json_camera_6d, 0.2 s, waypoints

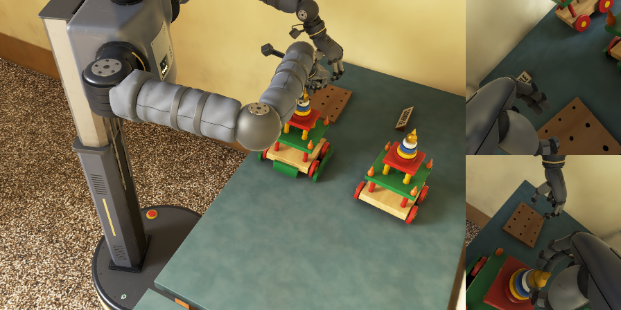R 205 -172 1357, 0 70 72, 52 -61 60, 29, tips 15 25 124, 24 69 125, 6 68 125, -10 40 66, -22 39 60. L 310 -268 1595, 0 70 72, -79 -43 43, 40, tips 15 -19 124, 24 -74 125, 7 -74 125, -10 -40 66, -22 -39 59. Base. Camera 1101, 0 -70 -71
{"right": {"position": [0.205, -0.172, 1.357], "rotation": [-0.852, -0.375, 0.364, 0.523, -0.609, 0.596], "gripper": 0.029, "thumb": [0.015, 0.025, 0.124], "index": [0.024, 0.069, 0.125], "middle": [0.006, 0.068, 0.125], "ring": [-0.010, 0.040, 0.066], "little": [-0.022, 0.039, 0.060]}, "left": {"position": [0.310, -0.268, 1.595], "rotation": [-0.608, 0.568, -0.554, -0.794, -0.434, 0.426], "gripper": 0.040, "thumb": [0.015, -0.019, 0.124], "index": [0.024, -0.074, 0.125], "middle": [0.007, -0.074, 0.125], "ring": [-0.010, -0.040, 0.066], "little": [-0.022, -0.039, 0.059]}, "base": [0.000, 0.000, 0.000]}

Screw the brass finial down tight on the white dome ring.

{"right": {"position": [0.204, -0.172, 1.357], "rotation": [-0.850, -0.378, 0.366, 0.526, -0.607, 0.595], "gripper": 0.014, "thumb": [0.015, 0.034, 0.124], "index": [0.024, 0.064, 0.125], "middle": [0.006, 0.064, 0.125], "ring": [-0.010, 0.039, 0.064], "little": [-0.021, 0.038, 0.059]}, "left": {"position": [0.310, -0.268, 1.595], "rotation": [-0.608, 0.568, -0.554, -0.794, -0.434, 0.426], "gripper": 0.039, "thumb": [0.015, -0.019, 0.124], "index": [0.024, -0.075, 0.125], "middle": [0.007, -0.075, 0.125], "ring": [-0.010, -0.040, 0.066], "little": [-0.021, -0.039, 0.059]}, "base": [0.000, 0.000, 0.000]}
